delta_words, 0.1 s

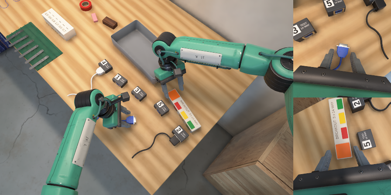R 127 753 372, 25 87 -43, -87 1 -50, 60. L -60 772 258, 50 87 2, 7 -1 -100, 45. Camera 799, 2 91 41, 100 -2 0

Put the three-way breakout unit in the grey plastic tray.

R right 1 down 18 near 8 tipnear 1 L right 4 down 11 tipaway 0
